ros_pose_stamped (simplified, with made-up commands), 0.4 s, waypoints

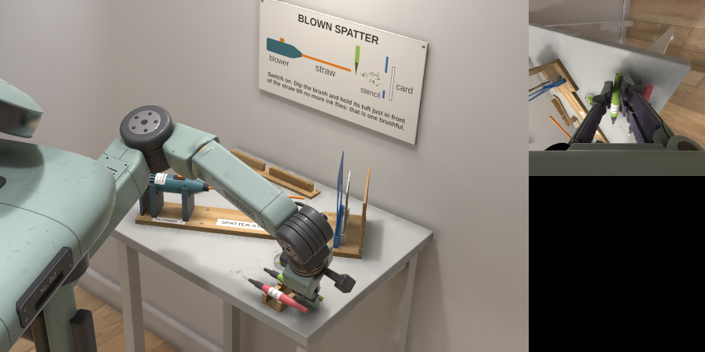R 510 -399 32, 52 3 -85, -82 30 -49, 13. Base. Camera -648 -603 956, 84 21 -50, 26 -97 2
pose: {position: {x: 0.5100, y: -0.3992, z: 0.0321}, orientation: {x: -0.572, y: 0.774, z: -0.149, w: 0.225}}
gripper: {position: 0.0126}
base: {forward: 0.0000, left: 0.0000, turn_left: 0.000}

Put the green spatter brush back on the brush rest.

pose: {position: {x: 0.5095, y: -0.4004, z: 0.0309}, orientation: {x: -0.573, y: 0.774, z: -0.149, w: 0.226}}
gripper: {position: 0.0279}
base: {forward: 0.0002, left: -0.0003, turn_left: 0.000}
